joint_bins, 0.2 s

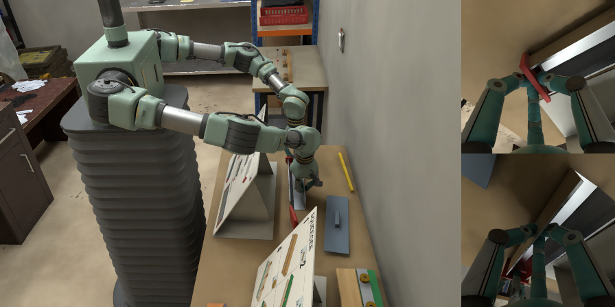R joints 78 13 -112 60 -98 64 31, 590 -57 34, 2 19 -98, -100 6 -1, 0, tips 0 -9 146, 6 3 146, -4 4 145. L joints 77 19 -105 68 -113 75 -62, 574 105 41, 1 -8 -100, -2 -100 8, 6, tips 0 6 145, 5 -12 144, -5 -12 143. Torso joints 491. Base. Camera 470 -1105 909, -10 82 -56, 99 7 -7

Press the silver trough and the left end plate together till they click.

128 130 128 130 128 127 128 53 128 128 128 128 128 128 128 128 128 128 130 128 129 128 128 127 33 128 128 128 128 128 128 128 128 128 128 128 128 128
